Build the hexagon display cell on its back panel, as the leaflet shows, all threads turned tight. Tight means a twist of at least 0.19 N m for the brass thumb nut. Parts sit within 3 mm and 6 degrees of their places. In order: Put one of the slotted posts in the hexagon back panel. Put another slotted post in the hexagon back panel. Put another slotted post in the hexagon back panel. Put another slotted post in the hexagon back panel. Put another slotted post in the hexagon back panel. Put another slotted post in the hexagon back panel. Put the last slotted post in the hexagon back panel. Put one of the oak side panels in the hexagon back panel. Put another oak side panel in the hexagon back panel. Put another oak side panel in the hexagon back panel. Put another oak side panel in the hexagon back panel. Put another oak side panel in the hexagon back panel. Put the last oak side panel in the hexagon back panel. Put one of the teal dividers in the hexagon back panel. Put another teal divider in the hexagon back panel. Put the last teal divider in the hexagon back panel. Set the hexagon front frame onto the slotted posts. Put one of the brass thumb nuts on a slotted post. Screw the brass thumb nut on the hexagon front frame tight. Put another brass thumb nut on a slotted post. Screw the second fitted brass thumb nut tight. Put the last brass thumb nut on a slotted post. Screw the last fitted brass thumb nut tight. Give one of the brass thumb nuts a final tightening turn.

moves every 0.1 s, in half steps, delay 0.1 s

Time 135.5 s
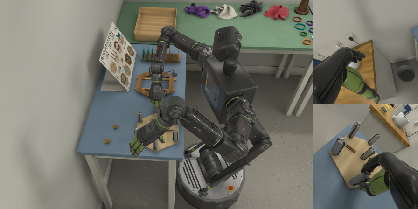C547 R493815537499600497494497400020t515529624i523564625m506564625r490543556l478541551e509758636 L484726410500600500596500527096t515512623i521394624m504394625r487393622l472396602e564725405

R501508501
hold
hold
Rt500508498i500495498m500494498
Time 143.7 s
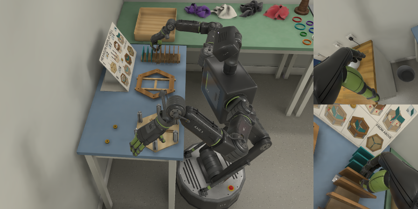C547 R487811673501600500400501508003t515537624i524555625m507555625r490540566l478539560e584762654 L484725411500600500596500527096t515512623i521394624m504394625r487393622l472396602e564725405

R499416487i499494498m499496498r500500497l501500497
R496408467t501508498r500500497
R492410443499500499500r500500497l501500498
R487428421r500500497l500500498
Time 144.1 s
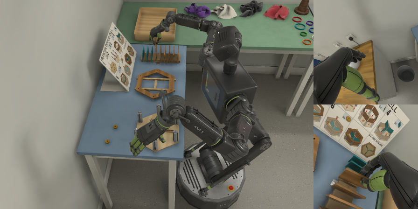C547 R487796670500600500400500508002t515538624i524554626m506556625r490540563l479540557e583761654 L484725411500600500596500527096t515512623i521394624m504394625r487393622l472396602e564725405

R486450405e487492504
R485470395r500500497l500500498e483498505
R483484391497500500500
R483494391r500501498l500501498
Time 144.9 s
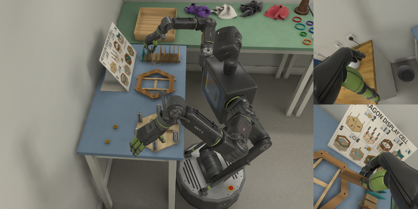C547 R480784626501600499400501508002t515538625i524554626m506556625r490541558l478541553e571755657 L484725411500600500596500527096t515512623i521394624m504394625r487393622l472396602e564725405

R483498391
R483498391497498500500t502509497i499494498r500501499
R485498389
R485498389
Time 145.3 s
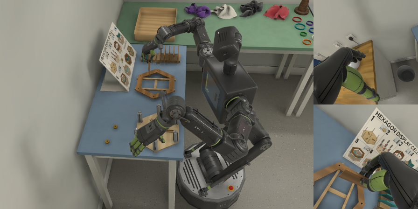C547 R477784602501600498400501508002t515538624i524554626m506556625r490542557l478541551e552755656 L484725411500600500596500527096t515512623i521394624m504394625r487393622l472396602e564725405

R485498389
R486498391499500501500
R486498391e384500435
R486498391e388492422
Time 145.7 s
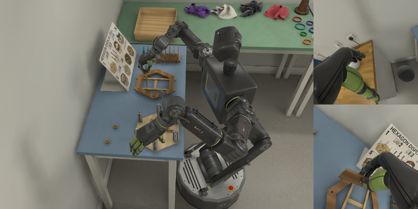C547 R473784578501600497400501508002t515538624i524554626m506556625r490542556l478541551e525756647 L484725410500600500596500527096t515512623i521394624m504394625r487393622l472396602e564725405

R486496391497500500500
R486498391
R485498392
R485498392e431486400
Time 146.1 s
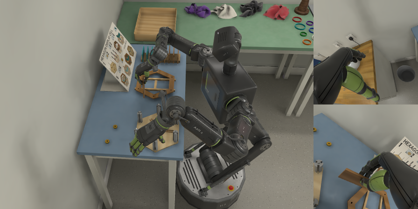C547 R470784554501600496400501508002t515538624i524554626m506556625r490542556l478541551e502755629 L484725410500600500596500527096t515512623i521394624m504394625r487393622l472396602e564725405

R486498394e445472400
R488498392499500501500i498493497r500501500e456464400
R486498394e466464402
R486502402e475476408
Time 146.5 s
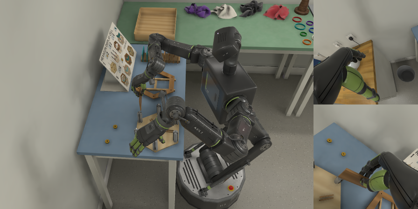C547 R466784527501600496400501508002t515538624i524553625m506556625r490543556l478541551e487748601 L484725410500600500596500527096t515512623i521394624m504394625r487393622l472396602e565725405

R489506414
R492514438
R495522460496500501500
R497526483
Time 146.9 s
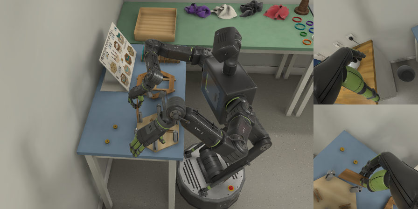C547 R463787510501600496400501508002t515538624i524553625m506556625r490543556l478541551e484748587 L484726410500600501596500527096t515512623i521394624m504394625r487393622l472396602e565725405

R501522499
R503512503
Rm500497499
hold
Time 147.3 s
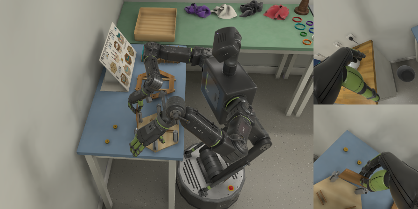C547 R463791509500600495400501508002t515538624i524553625m506556625r490543556l478541551e484750586 L484725410500600500596500527096t515512623i521394624m504394625r487393622l472396602e565725405

hold
hold
hold
R503498506
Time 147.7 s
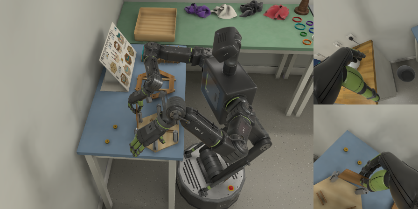C547 R463791509500600495400501508002t515538624i524553625m506556625r490543556l478541551e484750586 L484725410500600501596500527096t515512623i521394624m504394625r487393622l472396602e565725405

R503498509
hold
R501498504
hold
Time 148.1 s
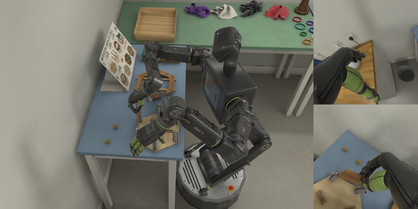C547 R463791509500600495400501508002t515538624i524553625m506556625r490543556l478541551e484750587 L484725410500600500596500527096t515512623i521394624m504394625r487393622l472396602e565725405

hold
Rt502509497i499496498m500496498l501500501
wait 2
Rt502508498
Rl501499501
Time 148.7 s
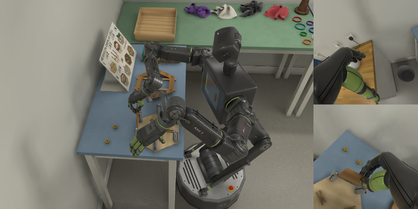C547 R463791509500600495400501508002t515538624i524554625m506556625r490543556l479541551e484750587 L484725410500600500596500527096t515512623i521394624m504394625r487393622l472396602e565725405

hold
hold
hold
hold
R500500503501500499500
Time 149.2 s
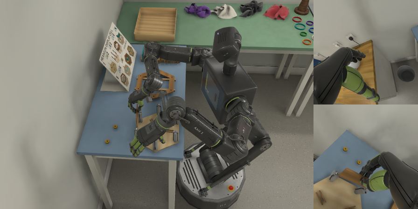C547 R463791509500600495400501508002t515538625i524554625m506556625r490543557l479540552e484750587 L484725410500600500596500527096t515512623i521394624m504394625r487393622l472396602e565725405

R500504503500504497500
R500508503500506497500
R497510503500506497500
R497510503500506497500
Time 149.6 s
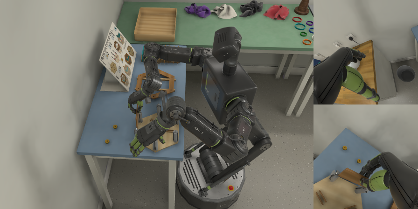C547 R462793509502600495401503511002t515538625i524554625m506556625r490543557l479540552e484751586 L484725410500600500596500527096t515512623i521394624m504394625r487393622l472396602e565725405

R497508503500506497500
R497508503499504499500
R499510504497504497500
R500510506500504497500
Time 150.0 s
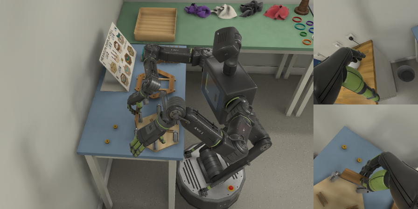C547 R462795509503600494401504514002t516538625i524554625m506556625r490543557l479540552e484752585 L484725410500600501596500527096t515512623i521394624m504394625r487393622l472396602e565725405

R501496504500500500500
hold
hold
R501496501500500500500
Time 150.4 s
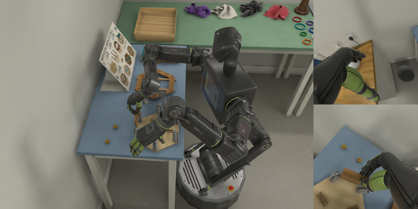C547 R461795509504600494401505515002t516538625i524554625m506556625r490543557l479540552e484752586 L484725410500600500596500527096t515512623i521394624m504394625r487393622l472396602e564725405

hold
hold
R503496506494504500500
R503494509489504500500
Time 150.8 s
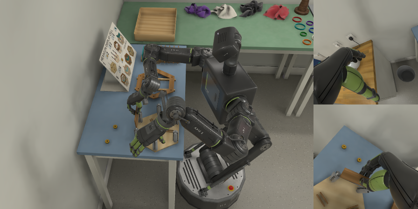C547 R462794509504600494401505515002t516538625i524554625m506556625r490543557l479540552e484752585 L484725410500600501596500527096t515512623i521394624m504394625r487393622l472396602e565725405

R503494509487502501500
R503496509489502503500
R504498507490500501500
hold
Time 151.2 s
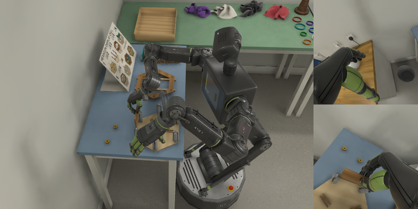C547 R462794510503599485402505517002t516538625i524554625m506556625r490543557l479540552e484754589 L484725410500600500596500527096t515512623i521394624m504394625r487393622l472396602e565725405

R503498503497500500500
hold
hold
hold
R501498501499502501500
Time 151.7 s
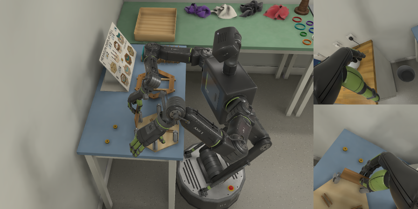C547 R462794510503599483402506517002t516538625i524554625m506556625r490543557l479540552e485754591 L484725410500600501596500527096t515512623i521394624m504394625r487393622l472396602e565725405

R504496501499504504500
R507494502498504507500
hold
R504500501
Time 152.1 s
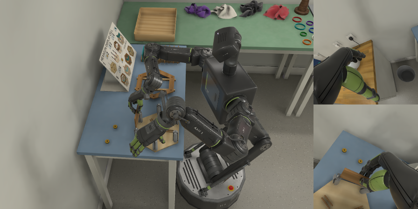C547 R462793510499598482402503519002t516538625i524554625m506556625r490543557l479540552e484754591 L484725410500600500596500527096t515512623i521394624m504394625r487393622l472396602e565725405

R503504503
R501506504
R501504507
R501504507
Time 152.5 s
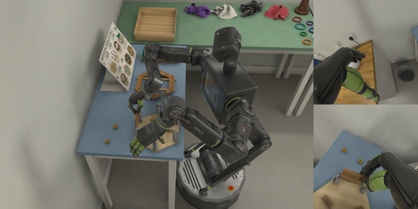C547 R463795510499598482402503519002t516538625i524554625m506556625r490543557l479540552e484755591 L484725410500600501596500527096t515512623i521394624m504394625r487393622l472396602e565725405

R501506504
R503506503
R503506503
R500504503
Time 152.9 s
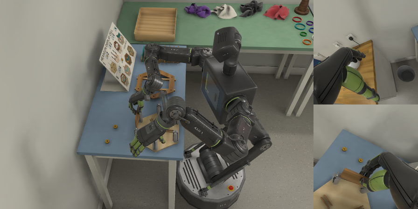C547 R463796511499598482402503519002t516538625i524554625m506556625r490543557l479540552e485756591 L484725410500600500596500527096t515512623i521394624m504394625r487393622l472396602e565725405

hold
hold
R503498503
hold
R501502499501500501500
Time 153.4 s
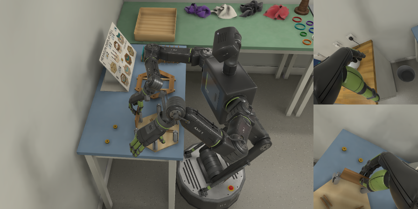C547 R463797511499598482402503519002t516538625i524554625m506556625r490543557l479540552e485756591 L484725410500600500596500527096t515512623i521394624m504394625r487393622l472396602e565725405

R502512493508496500500
R502526493511496500500
R503540497
R503548500e500520497
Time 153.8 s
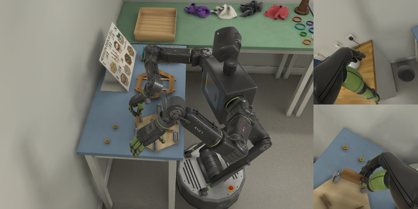C547 R463801509499599488402501517002t516538625i524554625m506556625r490543557l479540552e484758588 L484725410500600500596500527096t515512623i521394624m504394625r487393622l472396602e565725405

R501548501
R501542504
R501534504
R501524501
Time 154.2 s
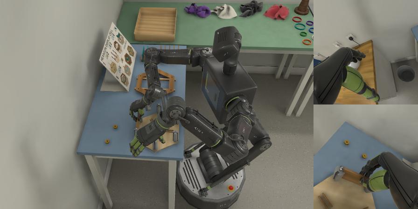C547 R463811509499599488402502517002t516538625i524554625m506556625r490543557l479540552e484763588 L484725410500600500596500527096t515512623i521394624m504394625r487393622l472396602e565725405

R501514501
R501506501
hold
R503500503
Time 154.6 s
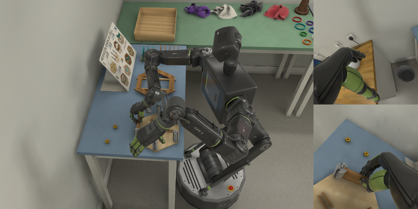C547 R463814509499599488402501517002t516538625i524554625m506556625r490543557l479540552e484764588 L484725410500600500596500527096t515512623i521394624m504394625r487393622l472396602e565725405

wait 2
Rt500504499i499498499m500498499l500500501
Rt500499500i500499500m500499500l500500501
Rt500498500i500502500m500502500l501500500
Rt500496500i500504500m500505500l500500499
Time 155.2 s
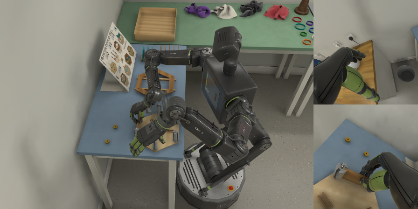C547 R463815509499599488402501517004t516536625i524554625m506556625r490543557l479541552e484764588 L484725410500600500596500527096t515512623i521394624m504394625r487393622l472396602e565725405

Rt500494500i500507500m500507500r500499502l500500501
Rt500496499m500504500r500498503l500499502
Rr500497504l500499505
Rr500499506
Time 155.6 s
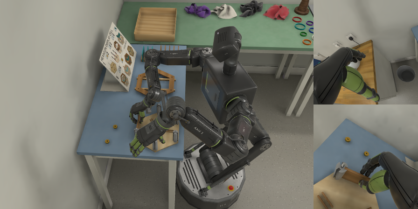C547 R463815509499599488402501517015t516531624i524561625m506562625r490541559l479540554e484764588 L484725410500600500596500527096t515512623i521394624m504394625r487393622l472396602e565725405

R500486503t499500500
R500466503r500500504l500500502
R501452518
R505450545r500500502l501500502e505468543
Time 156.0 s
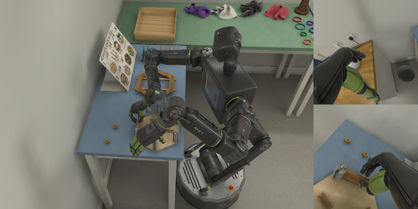C547 R463812509499599488402501517016t515531624i524562625m506562625r490540564l478539557e484763588 L484725410500600500596500527096t515512623i521394624m504394625r487393622l472396602e565725405

R507460576500498500500
R507474599503498500500
R507484608503498500500
R508494612
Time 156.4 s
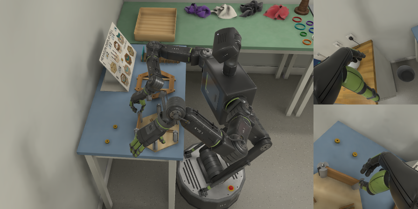C547 R464803524499599488401501516015t515531624i524562625m506562625r490540566l479539559e487758603 L484725410500600501596500527096t515512623i521394624m504394625r487393622l472396602e564726405

R510498610501498499500e556496604
R508498609504498499500e566492600
R511498609
R514500609503498500500
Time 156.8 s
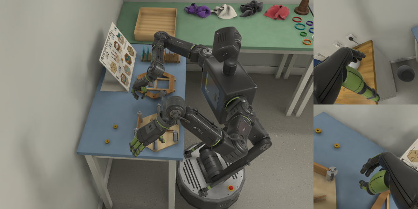C547 R465803548500599490401501515015t515531624i524562625m506562625r490540566l479539559e500757626 L484725410500600500596500527096t515512623i521394624m504394625r487393622l472396602e564725405

R514498609503498500500
R514498609
R517498606503498500500
R518498608
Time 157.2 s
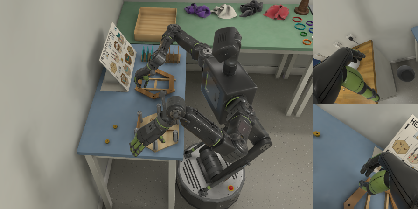C547 R468803572500600491401501514015t515531624i524562625m506562625r490540566l479539559e520758645 L484725410500600500596500527096t515512623i521394624m504394625r487393622l472396602e564726405

R520498606503498500500
R522498606
R525498606504500499500
R527498605e604500516
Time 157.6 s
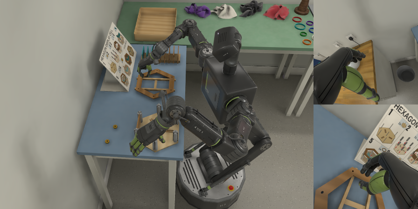C547 R472803598500600493401501512015t515531624i524562625m506562625r490540566l479539559e552756656 L484725411500600500596500527096t515512623i521394624m504394625r487393622l472396602e564726405

R528498604503498500500e602504507
R531498604e598500497
R534498604503498500500e588500493
R537498604503498500500e581504489
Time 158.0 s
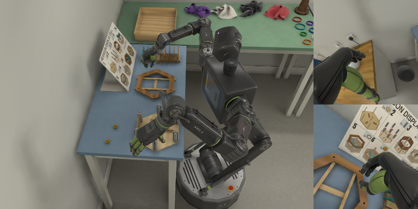C547 R477803618500600494401501512015t515531624i524562625m506562625r490540566l479539559e568757657 L484725411500600500596500527096t515512623i521394624m504394625r487393622l472396602e564725405

R538498602503498500500
R538498602504498499500
R538500600504498499500
R538500600503498500500e543510487
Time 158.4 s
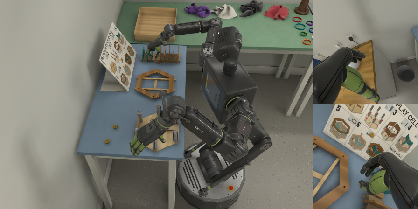C547 R485803641500600496401501510015t515531624i524562625m506562625r490540566l479539559e584757654 L485725411500600500596500527096t515512623i521394624m504394625r487393622l472396602e564725405

R538500600503498500500e531516489
R537502595503498500500e523512492
R531510581e514510495
R523520561503500500500e506510497
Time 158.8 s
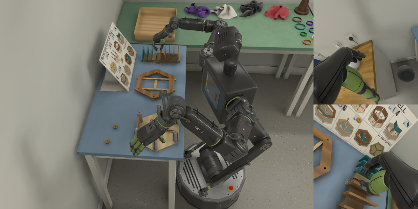C547 R494804666500600498400500509015t515531624i524562625m506562625r490540566l479539559e592760652 L485725411500600500596500527096t515512623i521394624m504394625r487393622l472396602e564726405

R515528538e501510499
R505534514e501510499
R500534500e501512499
R500528497
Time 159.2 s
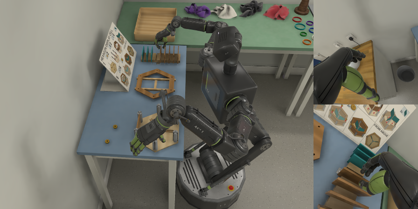C547 R496809673500600499400500509015t515531624i524562625m506562625r490540566l479539559e592761651 L485725411500600500596500527096t515512623i521394624m504394625r487393622l472396602e564725405

R500518497
R501514499
R500508497
R501502499
